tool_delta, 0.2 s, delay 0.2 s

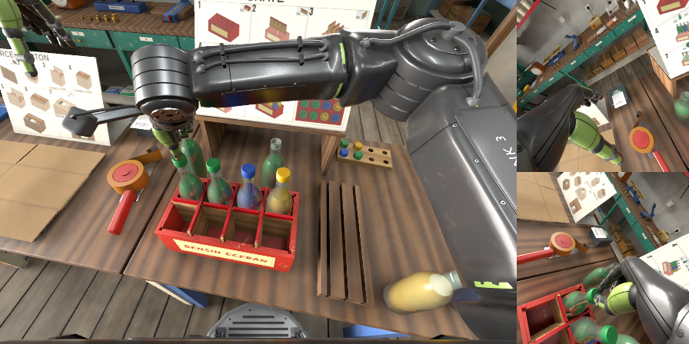R -168 330 314, 0 100 0, -50 0 87, 0, tips 15 37 124, 16 56 126, 7 44 74, -10 40 66, -22 39 60. L -384 185 423, 0 100 0, 1 0 -100, 96, tips 15 12 123, 21 -106 124, 4 -106 125, -13 -107 122, -28 -104 102. Base. Head 0 52. Camera 601, 0 79 62, 100 0 0

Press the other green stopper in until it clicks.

R500500512t500507499i501492499m500500500r500500500l500500500 L500500500 E500500
